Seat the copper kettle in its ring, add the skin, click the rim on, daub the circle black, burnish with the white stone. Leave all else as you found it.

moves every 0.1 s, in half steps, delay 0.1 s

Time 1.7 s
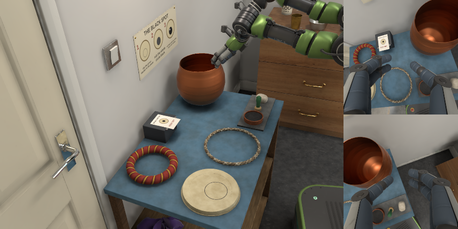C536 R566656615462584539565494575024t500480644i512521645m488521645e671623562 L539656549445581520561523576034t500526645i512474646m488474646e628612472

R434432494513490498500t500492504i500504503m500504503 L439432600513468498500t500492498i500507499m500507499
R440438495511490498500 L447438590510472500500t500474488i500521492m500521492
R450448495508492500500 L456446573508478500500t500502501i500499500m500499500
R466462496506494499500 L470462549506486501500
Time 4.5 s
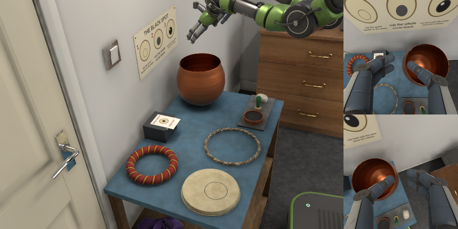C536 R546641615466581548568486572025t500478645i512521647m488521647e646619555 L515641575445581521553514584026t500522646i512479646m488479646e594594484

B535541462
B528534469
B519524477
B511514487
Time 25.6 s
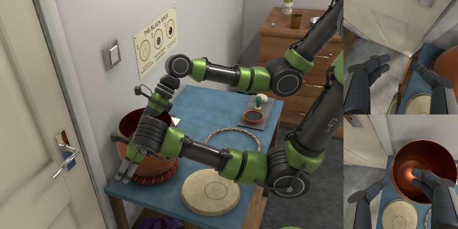C536 R470669466450585517522494597044t500469645i512530646m488530647e586641480 L456679421449586503513504599045t500531645i512470647m488470647e565653388

R640542500474488487500 L619578504522510480500
R631560506472486487500 L621580506524510478500
R619580514470484486500 L623580507524508478500
R608596518468482486500 L621578504524508478500
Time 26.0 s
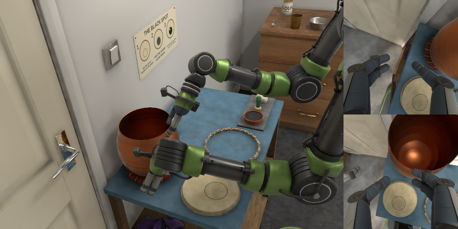C536 R492674465455589503517505598045t500469645i512530646m488530647e603650483 L474691422459590516518490598045t500532645i512470647m488469647e579656385

R596610522468482486500 L621578506524508480500
R585618526468482486500 L617576504524508480500
R576624528468482486500 L615576505524506480500
R569626531468482486500 L611574504524504480500
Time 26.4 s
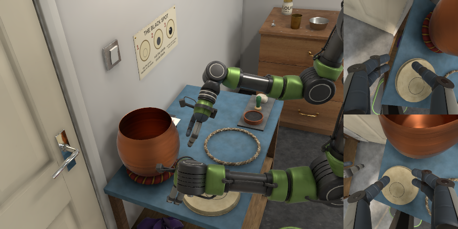C536 R508690468463591483508521597045t500469645i512530646m488530647e615654486 L493704423470591530520476595045t500532645i512470647m488469647e592657383

R566628531468482486500 L609572504524504482500
R562622530470484488500 L603568505524504482500
R552606526474486489500 L589558502521504486500
R543582520479490492500 L571546503516502489500
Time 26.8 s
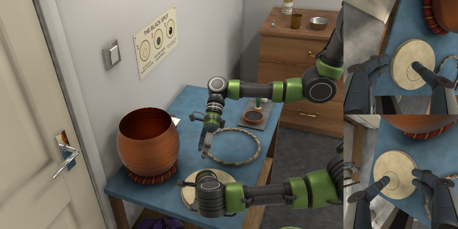C536 R518710472472589465501537593045t500469645i512530646m488530647e617655488 L510715424480589542519462590045t500532645i512470647m488469647e602656383

R528552511487492493500 L545528500
L526514501505500495500
hold
hold
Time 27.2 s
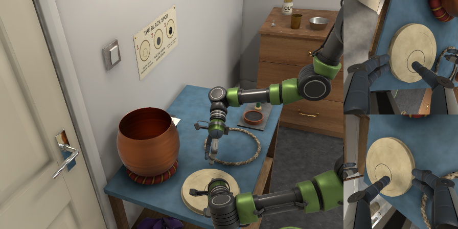C536 R524721474477586455498546589045t500469645i512530646m488530647e614654491 L519721424485586548518454587045t500532645i512470647m488469647e607656384

hold
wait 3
R500500500 L500500498
hold
hold
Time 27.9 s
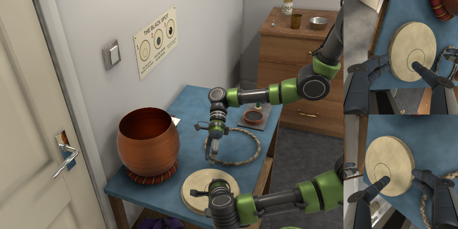C536 R524721474478586455498546589045t500469645i512530646m488530647e614654491 L519721424486586549517454587045t500532645i512470647m488469647e607656384

R500500500
L500500500
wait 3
R500518498 L502518502
R499536496 L501536506
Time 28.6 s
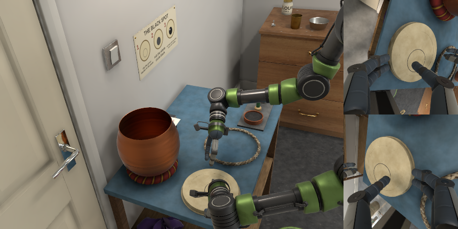C536 R523722474478586455498546589045t500469645i512530646m488530647e614654491 L519722424486586549517454587045t500532645i512470647m488469647e606656384

R499550496 L500550508
R499550496 L500550508
R502538490 L502538511
R501520486 L503520515
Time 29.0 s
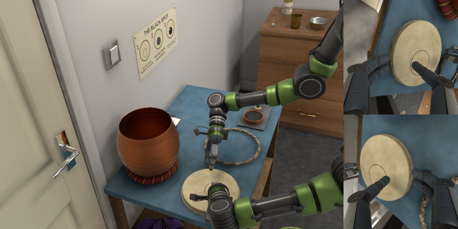C536 R523728474478586455498546589045t500469645i512530646m488530647e611653492 L519728425486586549517454587045t500532645i512470647m488469647e604656384

R502506480 L503508519
R500500478 L504500521
hold
hold
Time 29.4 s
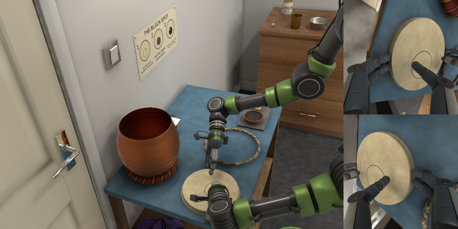C536 R523731471478586455498546589045t500469645i512530646m488531647e610652491 L519731428486586548517454587046t500532645i512470647m488468647e603656383

Rm500497500 L503500507m500504500
Rm500496500 Lm500505499
R503502494m500495500 Li500503499m500506499
Rm500494500 Lm500507499
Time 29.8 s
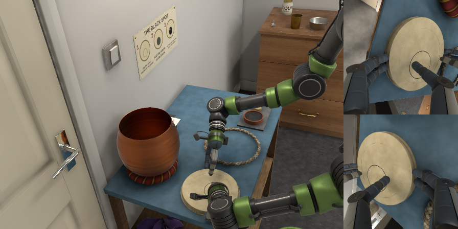C536 R523730471478587456498545589047t500469645i512531646m488534647e610652491 L519730429486587548517454587049t500532645i512467647m488465647e603656383

R503500494i500498501m500493500 L504498503i500504499m500508499
R503482494m500492500 L504480503i500504500m500509499
R503460494m500491500 L502458502502502500500i500505500m500510499
R501424496498502500500i500497500m500491499 L500424502m500511499
R501396496m500490499 L498396502502504500500i500505500m500512499
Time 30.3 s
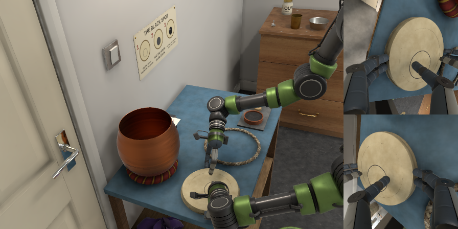C536 R523728471478587456498545589048t500469645i512533647m488534647e611653491 L519728429486587548517454587048t500532645i512468647m488465647e604656383

R501374494498504500500i500496499m500489498 L494374501502504500500i500505499m500512498
R499362494498506502500i500495499 L489360502502506500500i500505499m500512498
R497356493498508502500m500488498 L485354503502508500500m500513497
R493354495498508500500m500488498 L481352505502510500500
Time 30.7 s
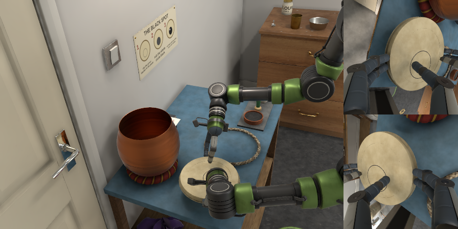C536 R522711471477587456500545589047t500469645i512532647m488534647e617655489 L518711429486587548519455587047t500532645i512469647m488466647e607656383

R489354496498508500500i500495499m500488498 L474352507502512500500m500514497
R482354501498510500500m500487498 L467354512502512498500
R472360507498510500500 L458360521502512498500m500514497
R460368517496512501500 L444368530502512498500i500504500m500515497
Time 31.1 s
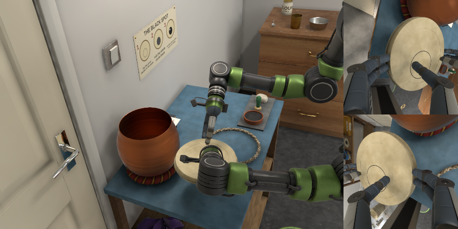C536 R520689471474587458504545589046t500469645i512531647m488533647e619655489 L514689429488587548523455586046t500532645i512470646m488467647e602656383

R444384530496512501500m500487497 L426384545502514500500
R429404544496512501500m500486497 L412404559502514500500m500516497
R414428557498510500500 L399428571502514500500
R404450566498510500500 L392450579502512498500m500517497
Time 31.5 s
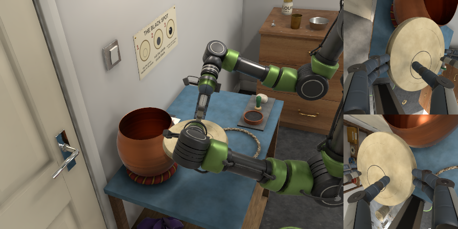C536 R513671476471587459510545589045t500469645i512531646m488532646e610653491 L503671434492587549529455585046t500532645i512469647m488467647e584657384

R397470570498510500500m500486498 L386470587502510498500
R397486574498510502500 L385484591504510501500
R396500576498510502500i500496500 L385498592504510501500m500517496
R396510576500510502500 L385506592504510501500i500504499m500518496
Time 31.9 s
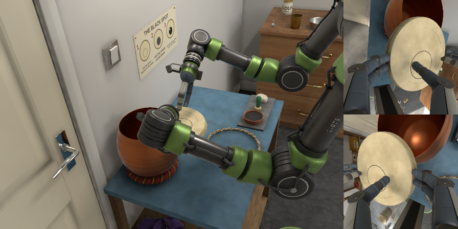C536 R497665487470587460515545588045t500469645i512531646m488532647e596646498 L485665446495587549533455583046t500532645i512470647m488467647e563652389

R397518574500508502500 L387516591502508500500
R402522569500508502500m500485497 L394522586502508500500m500519496
R416526558 L411526573
R437524543500506502500 L434524559502506500500
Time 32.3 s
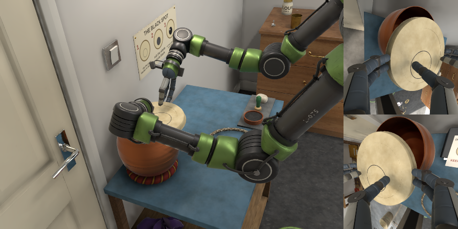C536 R481667500468587462519545587045t500469645i512531647m488532647e583636505 L467667459498587549537455581046t500532645i512470647m488468647e544643396

R461518523m500485497 L462516540m500519495
R482508509
Rm500484497 L498500512i500503499m500520495
hold
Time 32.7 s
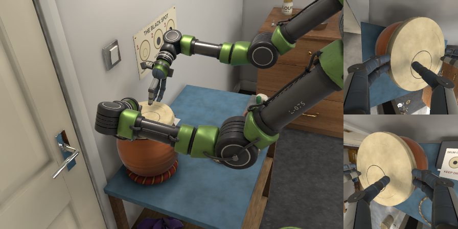C536 R473671506467587463521545587045t500469645i512530647m488532647e576629509 L458671466499587549539455580045t500532645i512470646m488468647e535637400

L505500507504500501500i500502500
L505500507m500520495
Li500501500
hold
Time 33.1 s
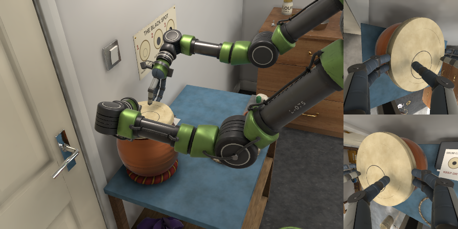C536 R473671507467587463522545587045t500469645i512530647m488531647e576629509 L458671466498587549539455580045t500532645i512471646m488468647e535636400

Rm500484497 Lm500521495
R502500490 L507500505i500501500
R502510490 L507510503504502501500m500521494
R502522488497500504500 L507522503504502503500
R502530488i500497499 L507528503
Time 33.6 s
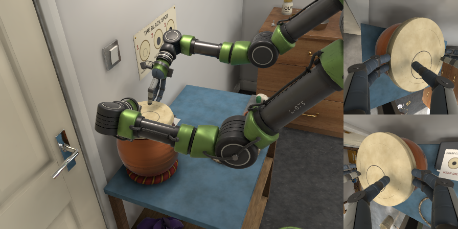C536 R472671507467587464522545587045t500469645i512530647m488531647e576629509 L458671466498587550539455580045t500532645i512470646m488468647e535637400

R502532488 L507530503i500501500m500521494
R502528490 L507528505i500499500
R501524492m500483497 L506526503i500499500m500522494
R504516501i500497500 L503518496
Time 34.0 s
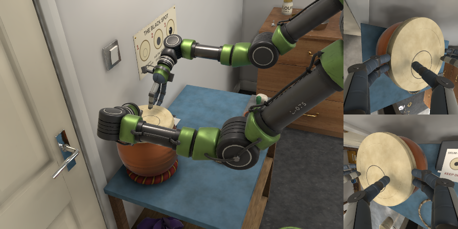C536 R473676506466586463521545587045t500469645i512530646m488531647e576629509 L458676466497587550540455580045t500532645i512470646m488469647e536637399

R508508510 L498508487
R511502518i500498500 L495500481
R512500521i500501500m500487497 L494496477m500514496
R509498516i500503500m500491497 L497496481m500508498
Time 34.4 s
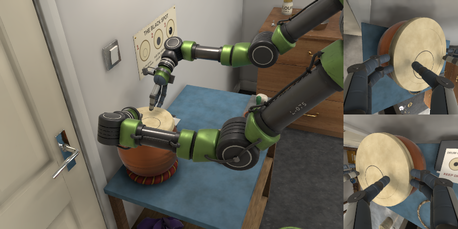C536 R473678508465586463521545587040t500469645i512528646m488524646e576629510 L457678464498586550541455579040t500532645i512470646m488481644e536637399

R508496510m500497499 Lm500501500
R505496505m500505501 Lm500491503
Rm500512502 Lm500484504
Rm500512502 Lm500485504
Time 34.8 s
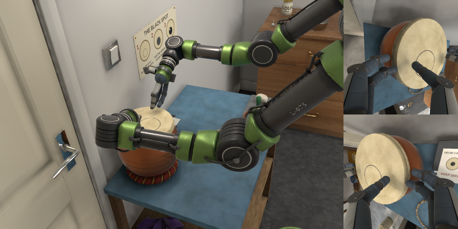C536 R474678510465586463521546586038t500469645i512530646m488518644e576629511 L457678462498586551541454579037t500532645i512470646m488485643e535637398

Lm500490502
hold
hold
hold
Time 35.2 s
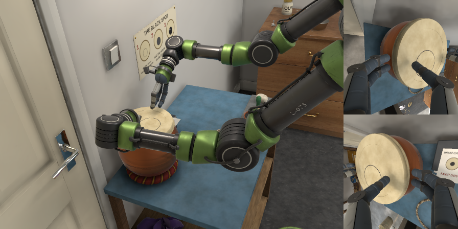C536 R474678510465586463521546586044t500469645i512530646m488529646e576629511 L457678462498586551540454579045t500532645i512470646m488470646e535637398

R504496499
hold
hold
R504498499
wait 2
R514482503502500500500t500504500i500497500m500497500 L500480498m500499500
R529470507502504498500t500505500i500491500m500496500 L499464496
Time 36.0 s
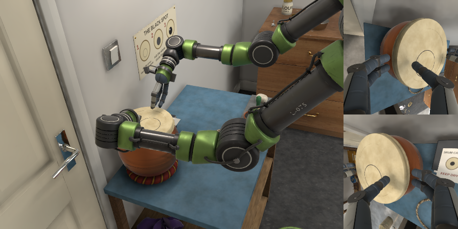C536 R474678510465586463521546586044t500469645i512530646m488530646e577629511 L457678462498586551541454579045t500532645i512470646m488470646e535637398

R564476516505510495500i500496500 L498458491498500500500
R598494522508518491500t500505500i500496500m500496500 L496466489
R623518527508522487500t500505500i500496500m500496500 L492474486496502499500
R635534527508524487500 L493480484
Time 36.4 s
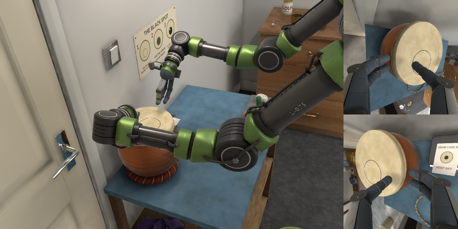C536 R481675512466588466526544586034t500474645i512525646m488526646e584636509 L456673461498586550540455579045t500532645i512470646m488469646e534637398

R637546528509526485500t500503499i500498500 L491484484496504499500
R636556523509526485500t500513496i500491498m500491498 L491486484
R632564523509526483500t500503499i500498500m500499500 L489486484496504497500
R629570518509526483500t500509497i500492498m500493498 L491488484
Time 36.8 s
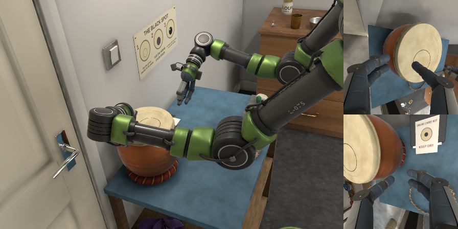C536 R502681517468591475540537584022t500481644i512520646m488521646e602648503 L454670459499587549541456580045t500532645i512470646m488469646e532635397

R627576518510526481500t500493502i500504501m500502501 L489486484496502499500
R625578515510524481500 L491488484496502499500
R625580515510524481500 L491488484496502499500
R624582513509524483500t500497501m500502501 L491488484496504499500
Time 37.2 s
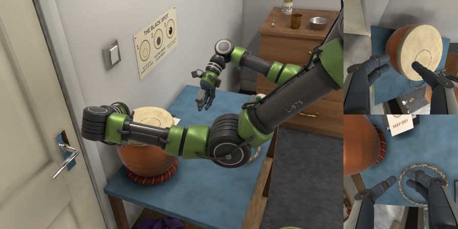C536 R522693520474595484555529579021t500481644i512519646m488519646e619654496 L452669456501588547542457580045t500532645i512470646m488469646e529632397

R624582513507524483500 L491486484496504499500
R624582513508524481500 L491486484
R623580515506524481500 L493488484496502497500
R625578517506524481500 L491488484496502497500
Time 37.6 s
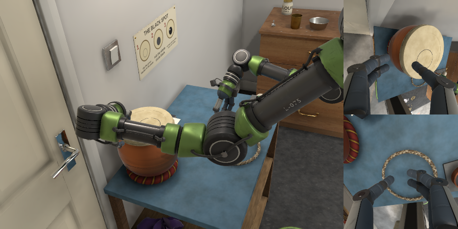C536 R541706522481598490567520572026t500478645i512521646m488521647e633657487 L451667454502589546543458580045t500532645i512470646m488469646e527630397

R623576517506524481500 L491488484
R619572516505524483500 L493488484496502499500
R603564513505520485500 L494490487
R582550509505516487500 L494490491498502500500
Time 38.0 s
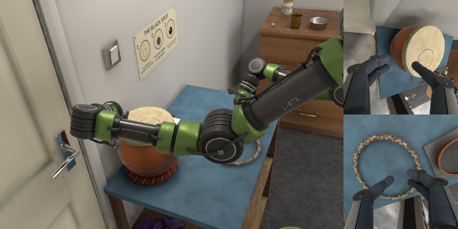C536 R560718525490599495577511563026t500478645i512521646m488521647e642657479 L449666451504590544544459580045t500532645i512470646m488469646e524628396

R552532504 L497494493498502500500
R528516503
R512506500500502498500
hold
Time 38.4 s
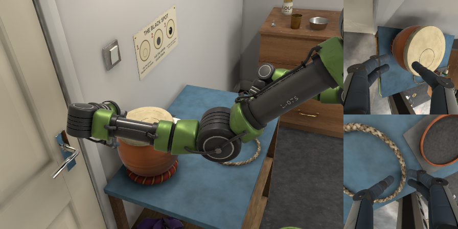C536 R571725526495600497582506558026t500478645i512521646m488521647e646656475 L448665450504590543544460580045t500532645i512470646m488469646e523626396

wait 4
R500500500
hold
L504498501
hold
hold
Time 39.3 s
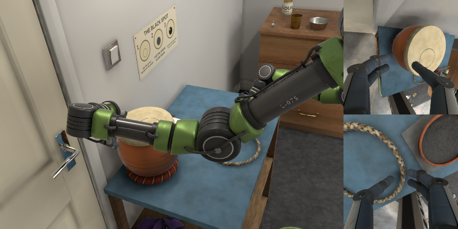C536 R571725526495600497582505557026t500478645i512521646m488521647e646656475 L448665450504590543544460580045t500532645i512470646m488469646e523627396

R502500500
hold
L502498498
R502512500
R504534501
R504552501
R504558501
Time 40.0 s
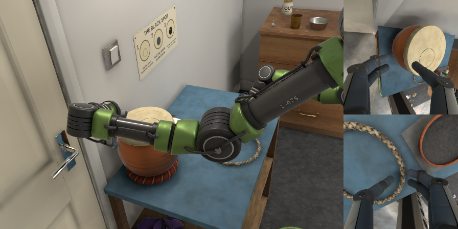C536 R571727526495600497582505557026t500478645i512521646m488521647e645656475 L448665450504590543544460580045t500532645i512470646m488469646e523627396

R502548500
R502530500
hold
hold
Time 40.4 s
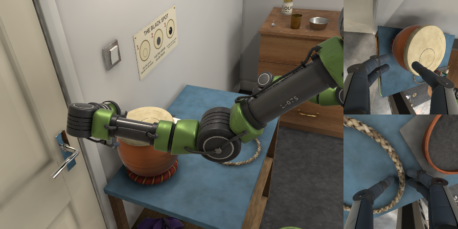C536 R571735526496600497582505557026t500478645i512521646m488521646e644656476 L448665450504590543544460580045t500532645i512470646m488469646e523627396

Rt500504500i500496500m500496500
hold
Rt500504500
Rt500504500i500496500m500496500
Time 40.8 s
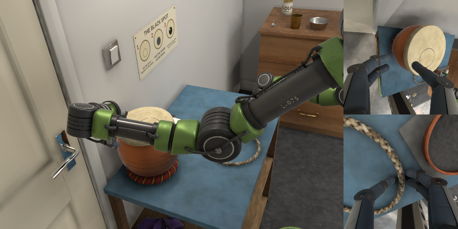C536 R572735526496600497582505557021t500480645i512519646m488519646e644656476 L448665450504590543544460580045t500532645i512470646m488469646e523627396

Rt500504501m500497501
Rt500504500i500497501m500497501
Rt500505500i500497501m500496501
Rt500506499i500496500
